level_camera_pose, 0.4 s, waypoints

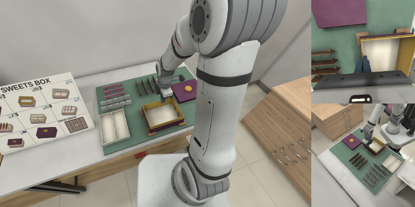R 41 581 452, 0 100 0, 34 0 -94, 2. Camera 651, 0 80 59, 100 0 0
R510645363500600500534500406002

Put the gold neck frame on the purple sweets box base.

R510646363500600500534500406015
